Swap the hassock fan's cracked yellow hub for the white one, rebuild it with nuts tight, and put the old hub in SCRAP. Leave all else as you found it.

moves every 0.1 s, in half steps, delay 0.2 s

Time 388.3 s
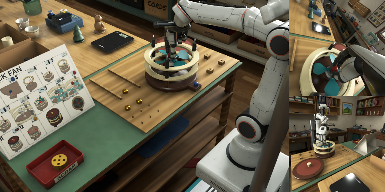C539 R527683560500600500489500599021t521545678i534588679m509588680r486557594l470555584e604610450

Rt506545479i496478491m499478489r500500496
Rr500500496l501501496
Ri496477491m499477489r500500496l501501497
Rt505541482i497478492m498478490r500501496l501501497
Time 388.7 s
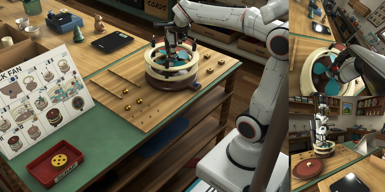C539 R527684560500600500489500599019t522548675i533588677m509588677r486557590l470556580e604610450

Rt504534487i498482494m498481492r500501496l500501497
Rt503530489i498484495m499483493r500501496l500501497
Rr500501496l500501497
Rr500501496l500501497
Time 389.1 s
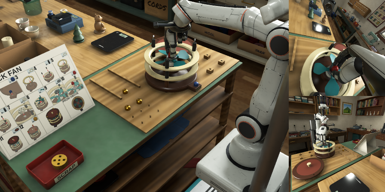C539 R527684560500600500489500599019t522548676i534588677m508588678r486558585l470558576e604610450

hold
Rt503531488r499502498l500501498
R501498498500504500500t503533487i497483494m499482492r499502498
R501498498500520500500
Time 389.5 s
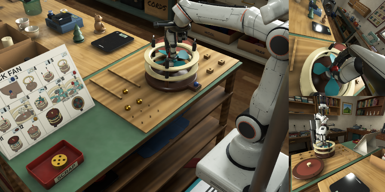C539 R527684560500600500489500599019t522548676i534588678m509588678r486559581l469559573e604610450

R500498500500536500500r500501499
R500498500500544500500t505537484i496481493m499479490
R502498499500544500500t507542481i496480492m499477489
R502498499500546500500t508544480i496479492m498475488
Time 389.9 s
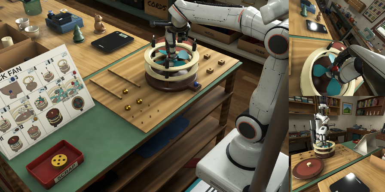C539 R527684560499600500508500600019t519548676i534586677m509589678r486561579l469560572e601610454

R502498499499546498500t508539483i497481493m498477489
R502498499499546498500i497482493
R502498499498546499500t510539483i496482493
R502498499498546499500t511543481i495480492m499475488
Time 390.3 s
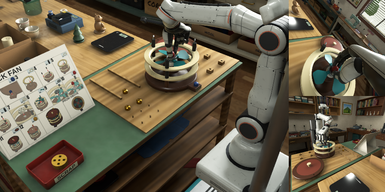C539 R526684560499600500541500591017t518549675i535585677m508589678r486561579l469560572e594610460

R502498499498542499500t513542481
R502498499499526498500
Rt515542481
R505498497498502499500
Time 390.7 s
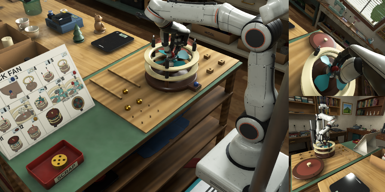C539 R526684561499600501567500574016t515550675i535585677m508589678r486561579l469560572e587611466

hold
R502498499500500500500
Rt517542481i495479492m500475488
hold
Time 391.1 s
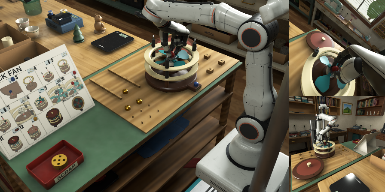C539 R526684561500600500568500573016t515550675i535585677m508589678r486561579l469560572e587611466

hold
hold
R500498500500514500500t518543480i495479491
R500498500500528500500
R500498500500534500500
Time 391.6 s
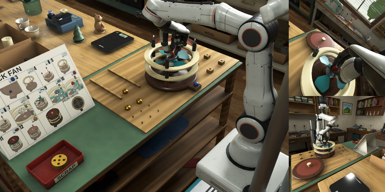C539 R526684561500600500569500572016t516550675i535585677m509589678r486561579l469560572e586612467

R500500500500534500500
R501500498500536500500t520543480m498474487
R501500498500532500500
R501500498500520500500
